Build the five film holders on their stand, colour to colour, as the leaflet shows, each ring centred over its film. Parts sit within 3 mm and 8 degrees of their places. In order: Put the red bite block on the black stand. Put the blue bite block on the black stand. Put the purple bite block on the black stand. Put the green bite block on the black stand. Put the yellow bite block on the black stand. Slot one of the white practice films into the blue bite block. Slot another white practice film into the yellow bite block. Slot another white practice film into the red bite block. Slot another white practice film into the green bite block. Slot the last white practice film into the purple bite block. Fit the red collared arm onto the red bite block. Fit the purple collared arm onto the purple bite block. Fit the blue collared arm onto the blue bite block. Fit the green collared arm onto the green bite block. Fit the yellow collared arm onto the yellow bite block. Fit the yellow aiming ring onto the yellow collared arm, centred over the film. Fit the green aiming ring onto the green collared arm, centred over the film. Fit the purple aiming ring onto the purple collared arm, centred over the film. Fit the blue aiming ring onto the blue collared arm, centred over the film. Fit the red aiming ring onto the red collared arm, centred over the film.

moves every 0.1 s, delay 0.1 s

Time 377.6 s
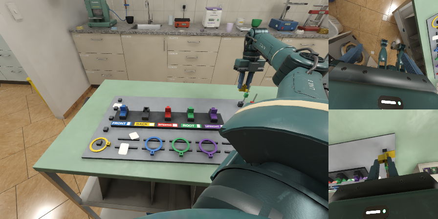C540 R591583394500598479600499499023e584536331 L403544253500600500573500568110e381508184 E457540

R459477490501517502500
R447489488501521502500
R441498487501525503500
R438504486501526504500
R437506485500526505500
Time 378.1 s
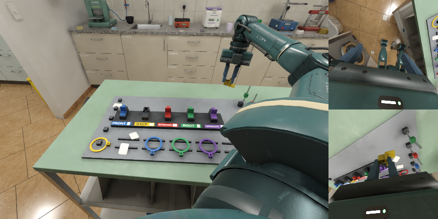C540 R566577389491598484593503464023e589536326 L403544253500600500573500568110e381508184 E457540

R437506485499526505500
R437506486498526505500
R437506486497526505500
R437506486497526506500
R437506486496525506500
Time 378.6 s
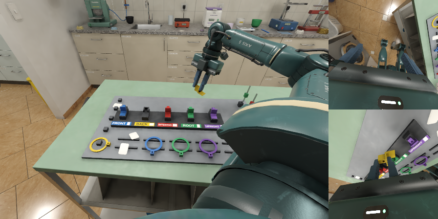C540 R532581381477597491564508424023e590536326 L403544253500600500573500568110e381508184 E457540

R437506486496525506500
R437506486495525507500
R438505486494525507500e481501514 Le500500500
R439505486494524507500
R442505488494523507500
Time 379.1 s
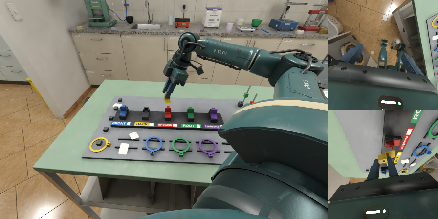C540 R494584374462593498516505401023e579538334 L403544253500600500573500568110e381508184 E457540

R453511489494518506500
R466516492496513505500
R482518496498508503500
R494517498
R499511500
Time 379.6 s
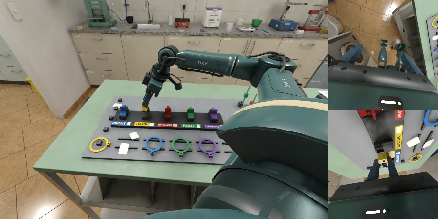C540 R478592370456590501495499400023e571541338 L403544253500600500573500568110e381508184 E457540

hold
hold
hold
R500502500
R500505501500500499500
R500507501
